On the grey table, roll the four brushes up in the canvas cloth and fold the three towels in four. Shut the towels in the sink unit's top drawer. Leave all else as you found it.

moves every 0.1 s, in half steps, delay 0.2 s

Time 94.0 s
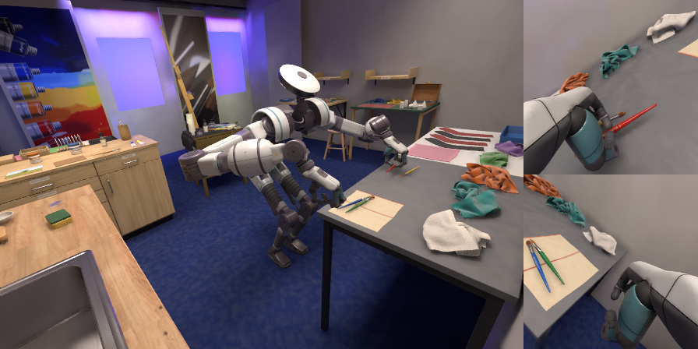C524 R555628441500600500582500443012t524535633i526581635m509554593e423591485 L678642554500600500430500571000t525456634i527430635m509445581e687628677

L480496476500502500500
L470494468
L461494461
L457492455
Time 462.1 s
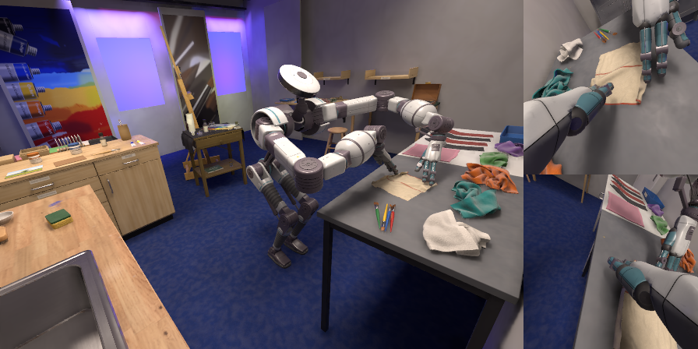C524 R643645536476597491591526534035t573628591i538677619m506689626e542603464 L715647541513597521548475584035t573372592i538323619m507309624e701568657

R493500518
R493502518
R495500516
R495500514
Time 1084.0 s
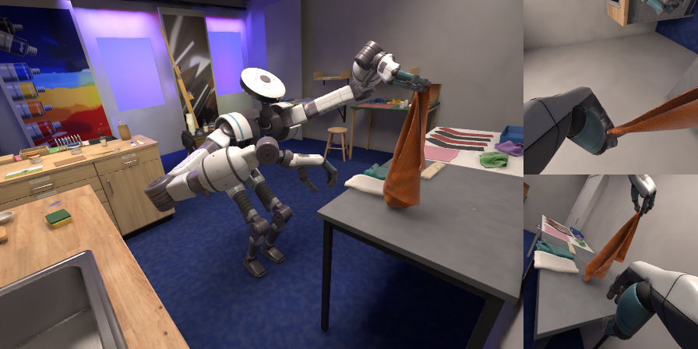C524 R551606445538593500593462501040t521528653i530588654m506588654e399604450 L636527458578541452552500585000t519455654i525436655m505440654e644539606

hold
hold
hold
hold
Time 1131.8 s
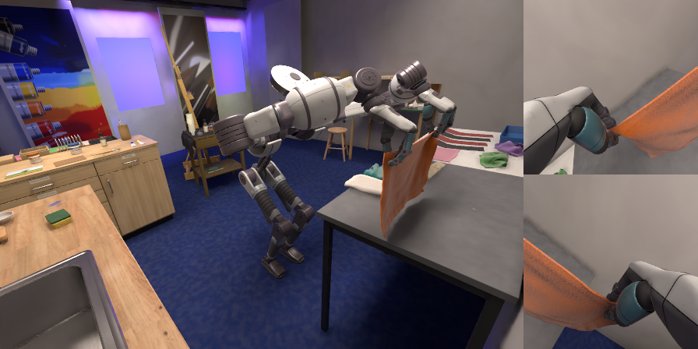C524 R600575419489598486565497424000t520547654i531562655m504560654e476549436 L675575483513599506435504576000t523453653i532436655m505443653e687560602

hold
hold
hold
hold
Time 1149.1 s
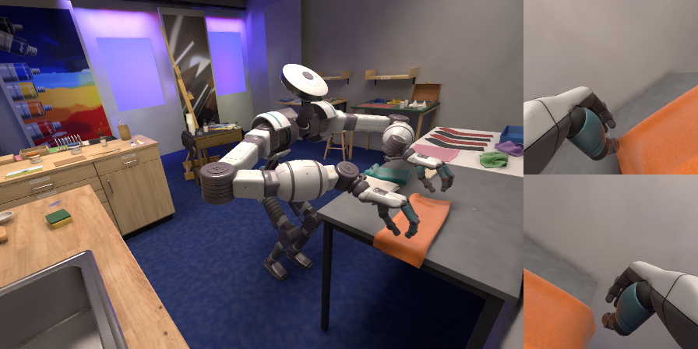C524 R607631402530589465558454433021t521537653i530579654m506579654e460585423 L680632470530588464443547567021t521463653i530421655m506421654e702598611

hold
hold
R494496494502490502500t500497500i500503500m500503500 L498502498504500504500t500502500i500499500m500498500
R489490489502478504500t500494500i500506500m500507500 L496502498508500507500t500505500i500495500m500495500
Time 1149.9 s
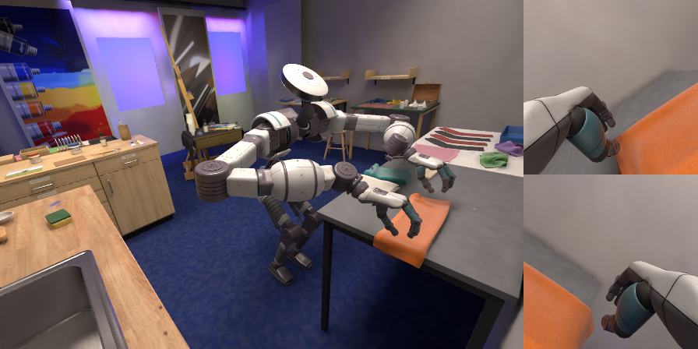C524 R605629400532590471568456441037t521530653i530587654m506587654e452582426 L679632470526592469441540570034t521469653i530415655m506414654e703597608

R487486487504474504500 L496502496509500509500t500511500i500489500m500489500
R485486485504474502500 L496502496511500509500t500509500i500492500m500492500
R487486485504474502500 L496502496511500509500i500495500m500495500
R487490485504472504500 L496502496509500509500
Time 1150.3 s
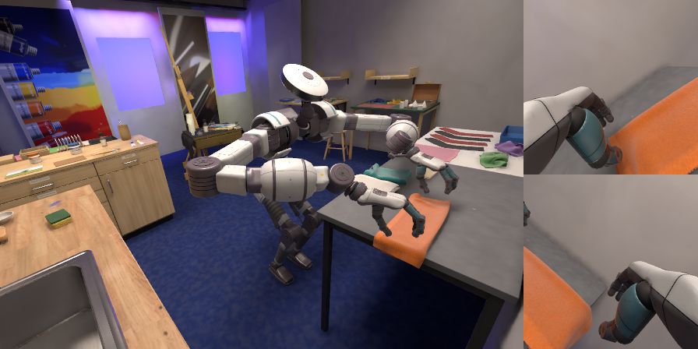C524 R602627398534592479580460455061t521518653i530599654m505599654e447579429 L678634469520595476438531572062t521483653i530400655m506400655e703595605

R485494485502472500500e487478507 L496504498509500509500
R483500487500474496500e485488509 L498506498510500507500e501488486
R483504487500474494500 L496506498510500507500
R483506487500474494500 L496504498508500507500
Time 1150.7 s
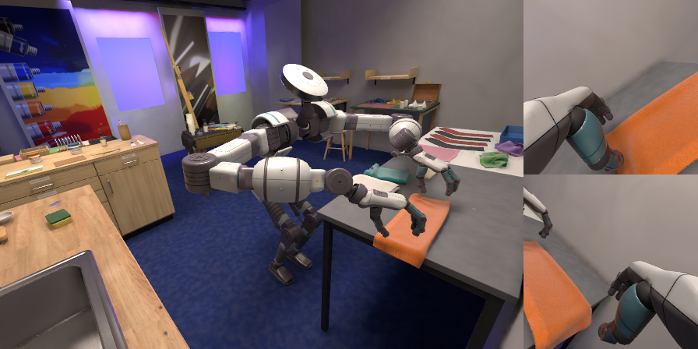C524 R600625396535593487587462469062t521517653i530599654m505599654e445576430 L677634469515597482437523574069t521486653i530397655m506397655e703595603

R483506483498474494500 L496508498507500509500
R485506485498474494500 L498508498509500509500
R485506487500472494500 L498508498510500507500
R485506487500472494500 L496506498510500507500
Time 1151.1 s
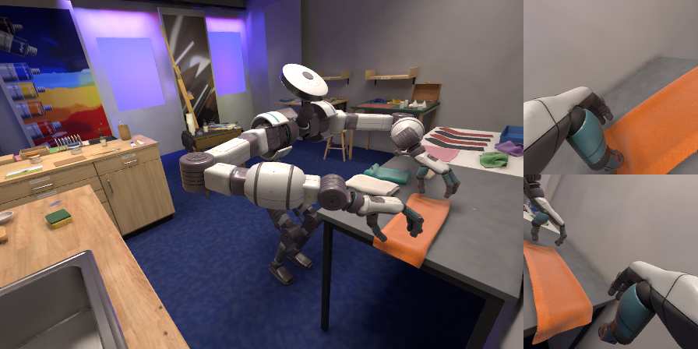C524 R597626393541591494590458486062t521517653i530599654m505599654e442577432 L676636469510599488436515575069t521487653i530397655m506397655e703593601

R485506487500472494500 L496506498508500507500
R485506487500474494500 L498506498508500507500
R485506487500474494500 L498506498510500507500
R485508487501472492500 L498506498508500507500
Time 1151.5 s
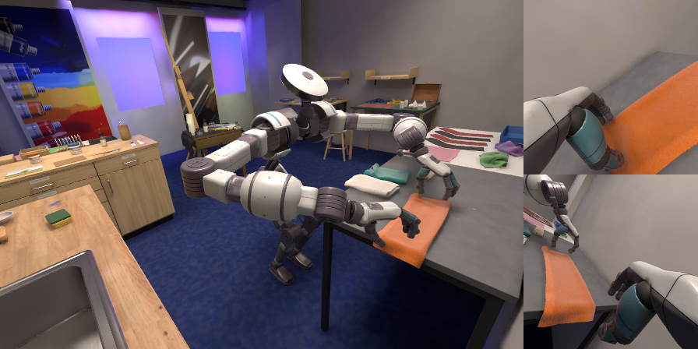C524 R594627391546589503589454504062t521517653i530599654m505599654e443583431 L675637468505600495435507576069t521487653i530397655m506397655e703593598

R489514489503474488500 L498508498504500504500
R493520491507476484500 L500512500502500502500
R492524493509478483500 L500512500
R492526493509478481500e527548492 L500510500
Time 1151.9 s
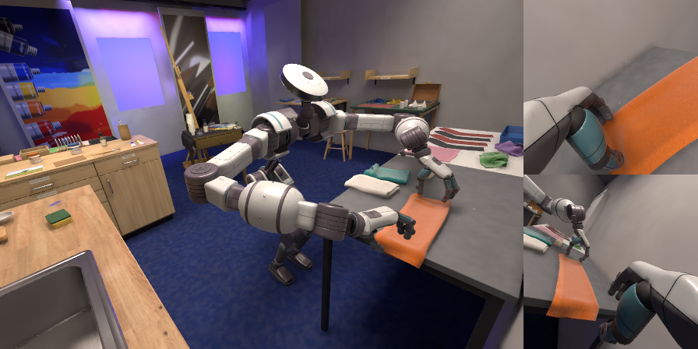C524 R591628389550585513583448520062t521517653i530599654m506599654e446588430 L675639468500600500435501576069t521487653i530397655m506397655e703593596

R492526493509478481500e531558492 L500510500
R492526493509476481500e537560493 L500510500e500498500
R494526496509476483500e541556493 L500512500
R494526496509476483500e549564494 L502510500
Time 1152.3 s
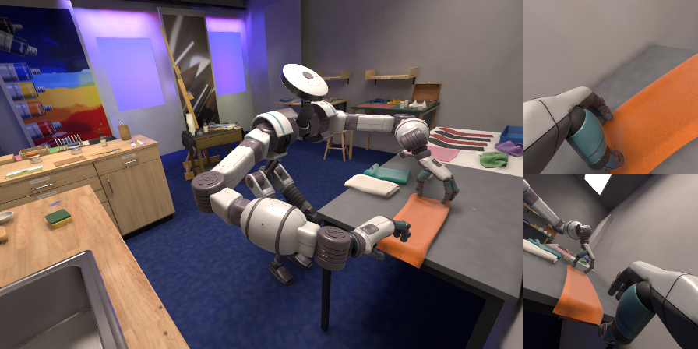C524 R590632389559576527571436529062t521517653i530599654m506599654e451597428 L675641468500600500435500576069t521487653i530397655m506397655e703594596

R494528494509478483500e552570496 L500512500
R496528494509478483500e556568498 L500510500
R498532498509484485500e548562501 L500510500
R502536500511490487500e542558505 L502510500
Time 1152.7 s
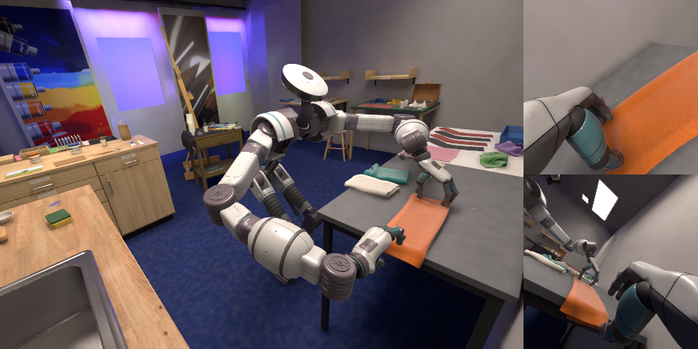C524 R588638388563564543553423536062t521517653i530599654m506599654e463614427 L675643468500600500435500576069t521487653i530397655m506397655e703594596

R502538500511492489500e537554509 L500508500
R504536500511492489500e539552509 L500506500
R504536500511494489500e539554511 L500508500
R504534500509494489500e539552513 L500508500
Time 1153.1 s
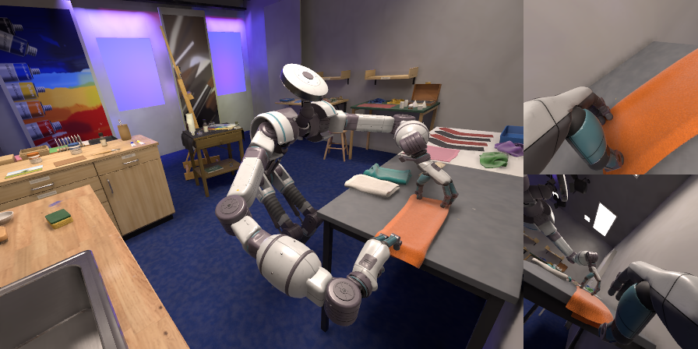C524 R588644388566554552542416534062t521517653i530599654m506599654e471625429 L675645468500600500435500576069t521486653i530397655m506397655e703595596

R502524500e525532508
R502510500502498498500 Lt501501500
hold
hold
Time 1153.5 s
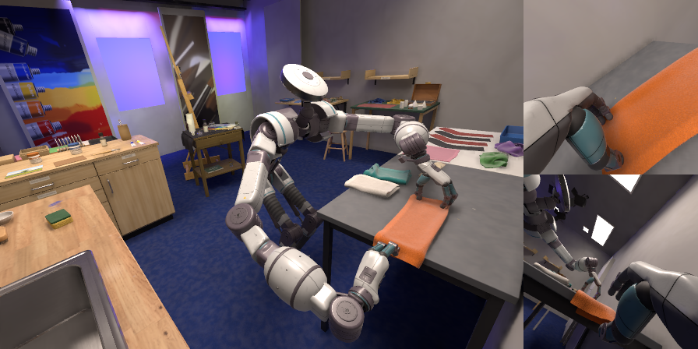C524 R589650388567547557536412531062t521517653i530599654m506599654e477632430 L675646468500600500435501576069t521487653i530397655m506397654e703595596

L504506502
R500500500 L510506507
L513504509
L513504509
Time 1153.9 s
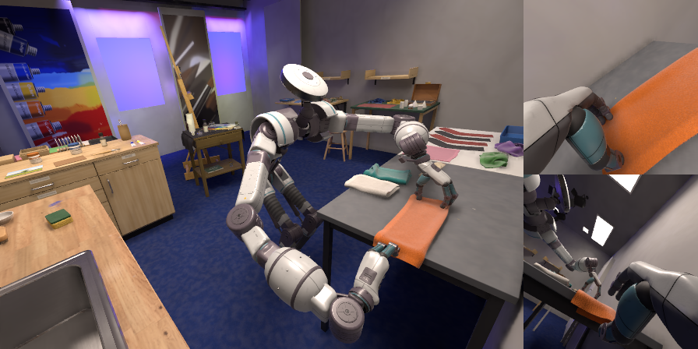C524 R588650388567547557536412530062t521517653i530599654m505599654e477632430 L675646469500600500435501576069t523487653i530397655m506397654e703595597

L513506509
L513506509t498500499
hold
L506504504
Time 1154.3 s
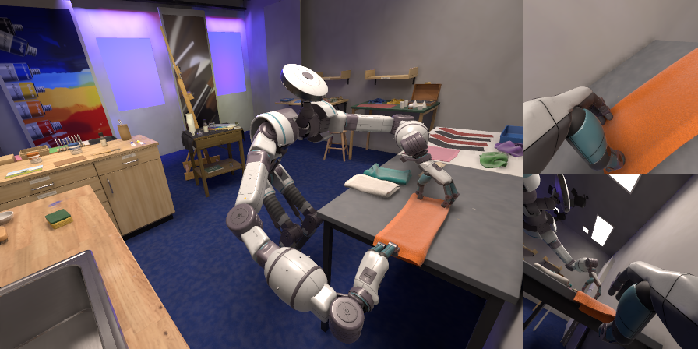C524 R588650388567547557536412530062t521517653i530599654m506599654e477632430 L677646470500600499435501576070t523487653i530397655m506397654e703595599

Lt498500500
Lt497500500
hold
hold
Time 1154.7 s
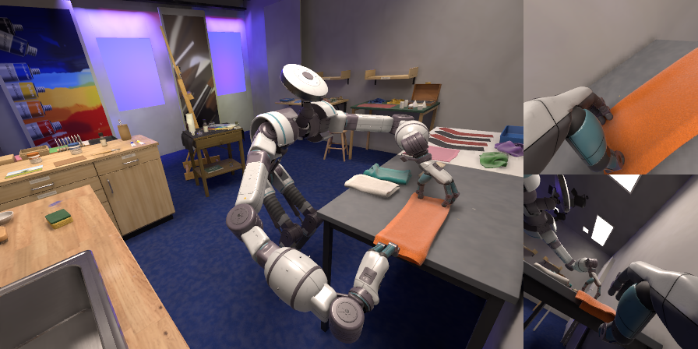C524 R588650388567547557536412530062t521517653i530599654m506599654e477632430 L678646470500600499435501576070t522487653i530397655m506397654e703595600

hold
L504504502t499500500
L508504505t499500501
L512504507
L513504509
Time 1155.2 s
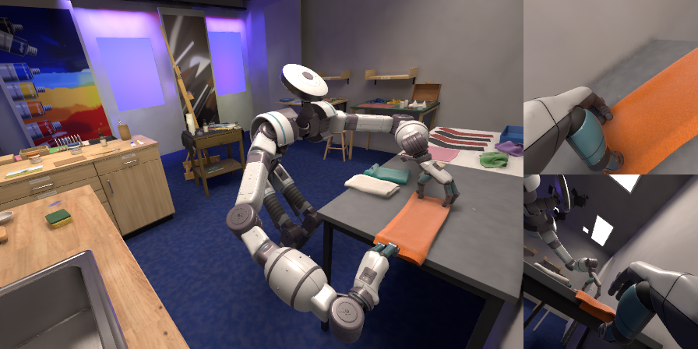C524 R588650388567547557536412530062t521517653i530599654m506599654e477632430 L678646470500600499435501576070t521487653i530397655m506397654e703595600

L511506509
hold
L504504502t499500500
Lm500499501
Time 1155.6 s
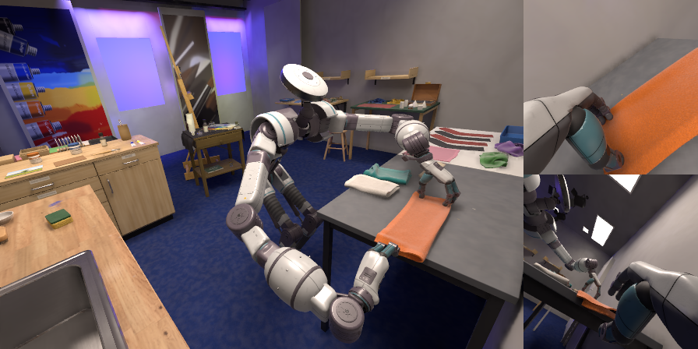C524 R588649388567547557536412530062t521517653i530599654m506599654e477632430 L680646472500600500435501576069t521487654i530397655m506397654e703595602

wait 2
R508504507502500498500 L504496502
R519508515504500494500e515532513 L504482504498500498500m499499500
R528512524507500490500e522550522 L504468504
R530514526509500491500e526554526 L502462504496500498500t500500499
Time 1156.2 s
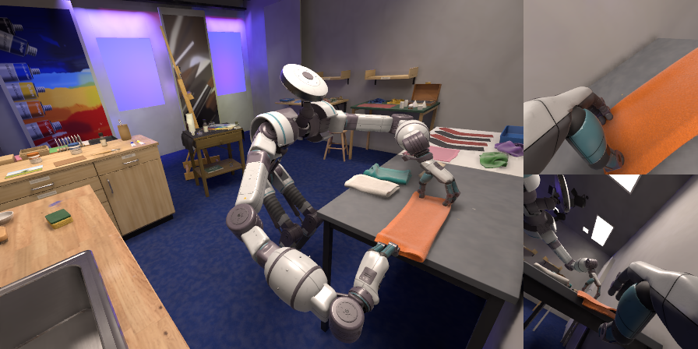C524 R589650389568546558535411530062t521517653i530599654m506599654e478635431 L680645472500600500435501576070t521487654i530397655m506397655e703595602

R528512524509500491500e526552526 L507464513494506496500m500500499
R528512524509500491500e528552526 L514474525492514495500t501500500
R528510524507500492500e526548526 L521480536490520495500
R526504524e522540524 L523482538488524495500
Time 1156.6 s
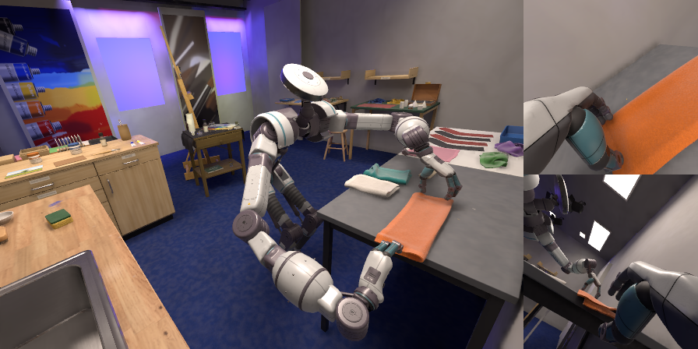C524 R596652394570538560529407525062t521517653i530599654m505599654e483646437 L682638474503600496438505578070t521487653i530397655m505396654e703592608

R524500522e520534522 L523482538488524495500m500501500
R524498522e520532522 L523482536490524495500
R524500522e520532522 L523480536490524495500
R524500522e522532524 L523480536488524495500
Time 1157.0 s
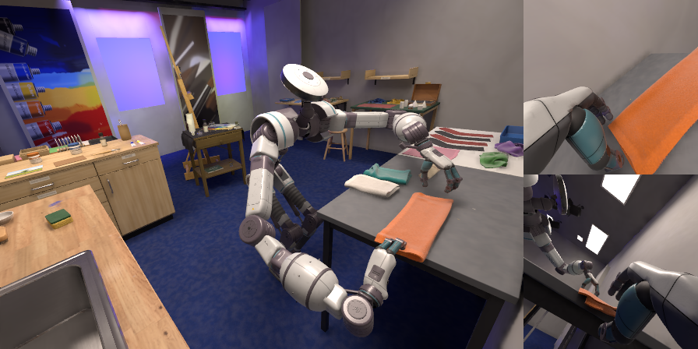C524 R601653399571535561526406523062t521517653i530599654m506599654e487652440 L686634480506599489450512586070t521487653i530397655m505397654e702591620

R525500520e524532524 L525482538488524495500
R525500520e526532524 L523482538490524495500
R519500515e521524520 L518488527492518497500
L509494511
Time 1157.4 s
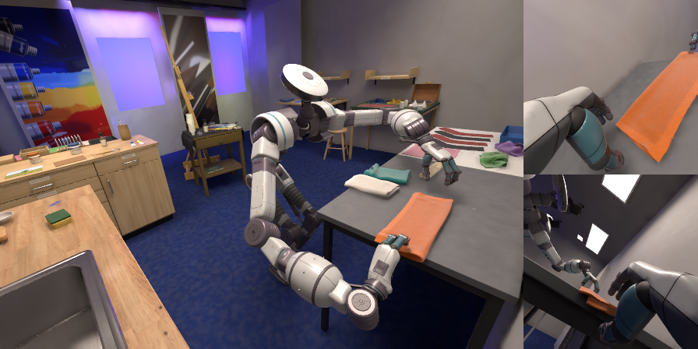C524 R606653403571535561526406523062t521517653i530599654m506599654e492658445 L691630488507598480466521592069t521487653i530397655m505397654e699588636

hold
hold
hold
hold
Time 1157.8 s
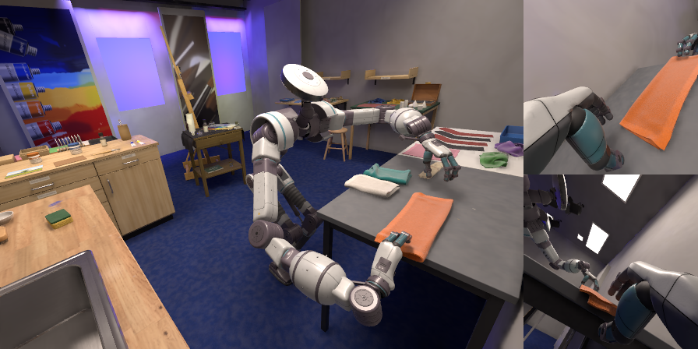C524 R608653405571535561526406523062t521517653i530599654m506599654e494661447 L693628491507597476474525593069t521487653i530397655m505397654e697587642

hold
L500500500
R498500500
hold
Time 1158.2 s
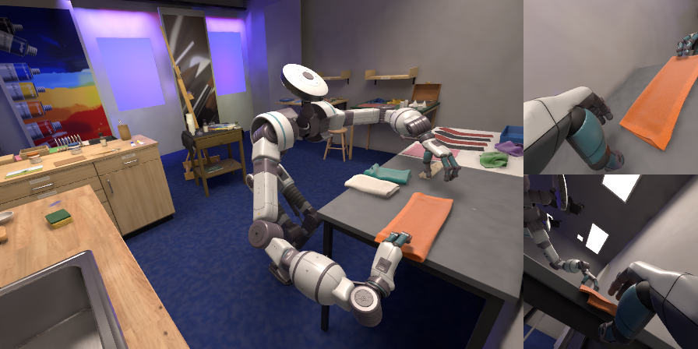C524 R608653405571535561526406523062t521517653i530599654m506599654e494661447 L693629491507597477474524593069t521487653i530397655m505397654e697587642

hold
Rt500502500 L500500502500502500500
R502498502t500505500i500496500m500497500 L503500508498506500500
R502496502t500506500i500495500m500495500 L507498515498510500500
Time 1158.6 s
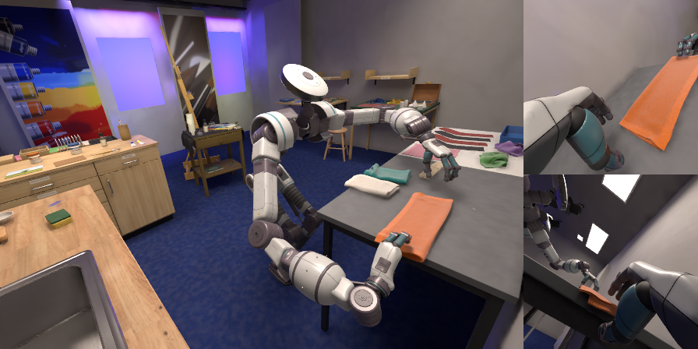C524 R608653405571535561526406523062t521517653i530599654m506599654e494661447 L693629491507597477474524593069t521487653i530397655m505397654e697587642

R502494502 L509496519496512500500
R500494500t500504500i500496500m500495500 L507496519496512502500
R498496498t500503500i500496500m500496500 L507498519496512502500
R498496498t500503500i500496500m500495500 L507498519496512500500
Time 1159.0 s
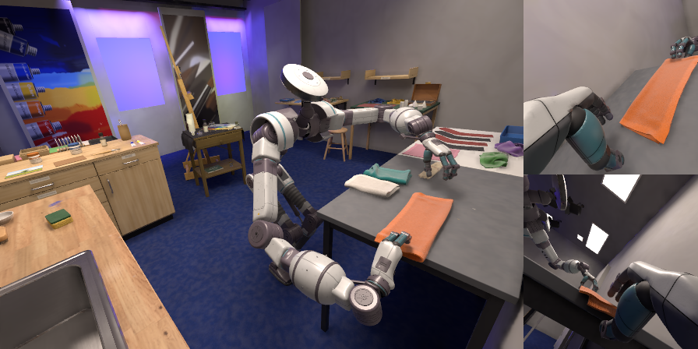C524 R608652406571535561526406523050t521523653i530594654m506594654e494661447 L694628494505596474482527595069t521487653i530397655m505397654e695587648

R498496498t500503500i500496500m500496500 L507498519496512500500
Rt500503500i500496500m500496500 L509498519496512502500
R498496498t500504500i500497500m500496500 L509498519496512502500
Rt500504500i500497500m500496500 L507498519496512500500
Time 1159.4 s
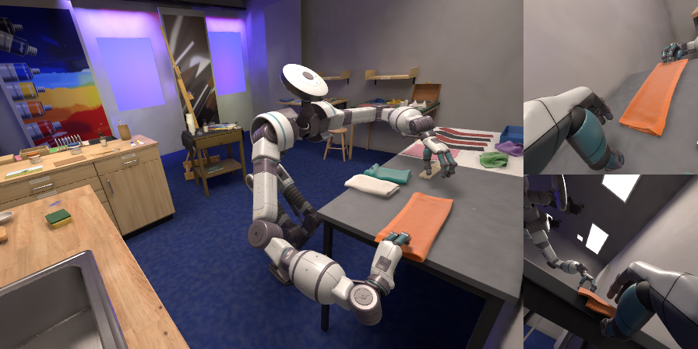C524 R608651405571535561526406523042t521526653i530589654m506589654e494661447 L696627497503596471489529595069t521487653i530397655m505397654e694586652

R498494500t500504500i500497500m500496500 L507498519496512500500
R498496500t500504500i500497500m500496500 L507498519496512502500
R498496498t500504500i500497500m500496500 L509496517496512502500
R500496498t500504500i500497500m500496500 L509498519496512500500
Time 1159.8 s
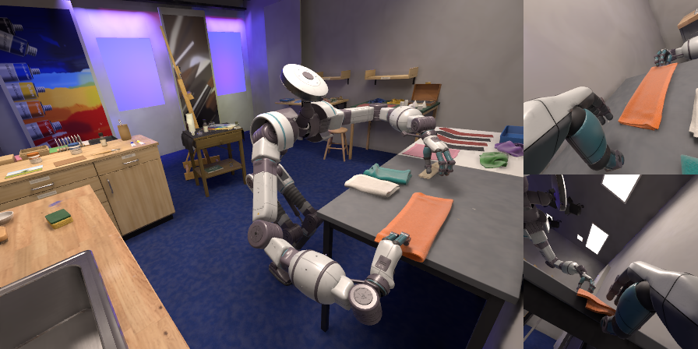C524 R608650405571535561526406523032t522531653i530585654m506583654e493661447 L697627502499595468498532595069t521487653i530397655m505397654e691585657

R500496498t500504500i500497500m500496500 L507498519496512500500
R498496500t500504500i500497500m500496500 L507498519496512502500
R498496500t500504500i500497500m500496500 L509498519496512502500
R498496498t500504500i500497500m500496500 L509498519496512500500
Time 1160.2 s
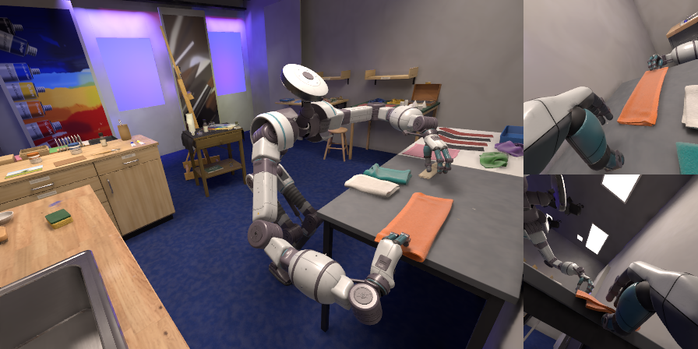C524 R607649405571535561526406523023t522536653i530581654m506578654e494660446 L699626505496594465506535593069t521487653i530397655m505397654e689585661

R498496498t499504500i500497500m500496500 L507498517496512500500
R498496498t499504500i500497500m500495500e506506506 L507498517496512502500
R498496500t500504500i500497500m500495500e511512511 L509498519496512502500
R500496500t500504500i500496500m500495500e511512511 L509498519496512500500
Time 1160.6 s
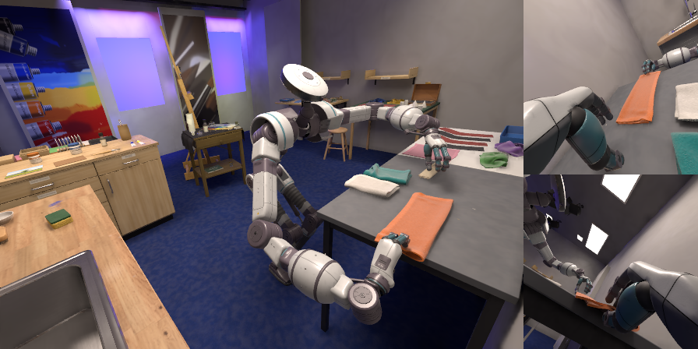C524 R607648404571535561526406523013t521541653i530577654m506573654e494661446 L700626509493592463514538591069t521487653i530397655m505397654e688585663

Rt500505500m500495500 L509498519496512500500
Rt500505500i500496500m500495500 L507496517496512500500
Rt500505500i500496500m500495500 L507496517496512502500
Rt500506499i500496500m500494499 L507498517496512502500
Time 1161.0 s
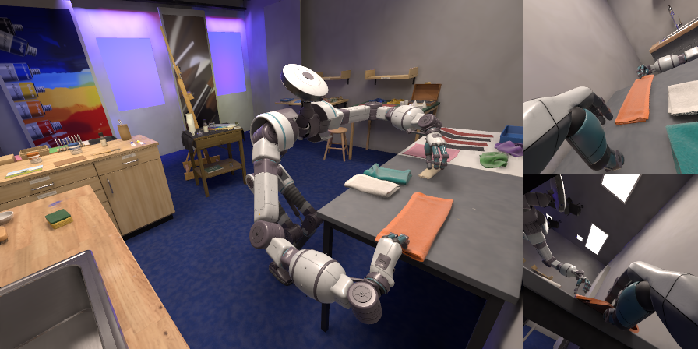C524 R607648404571535561526406523005t521545654i530574654m506568655e495662448 L701625512490591461521540589069t521487653i530397655m505397654e687584665

Rt500503499i500495500m500494499 L505500512
Rt500502499i500494500m500497499
Ri500493500
Ri500492499
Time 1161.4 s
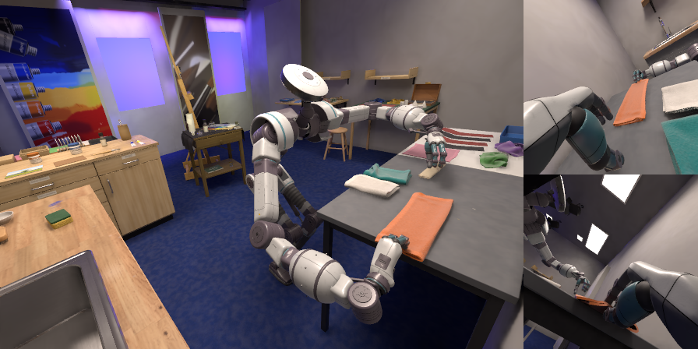C524 R607648404571535561526406523003t521544654i530570655m505565656e495662448 L702625515487590459527543586069t521487653i530397655m505397654e686584666

Rm501497499
Rt501516495i499491496m501494497
R500496502t502527490i499485493m501490495
R504486504496502504500t504535486i499480490m501488493
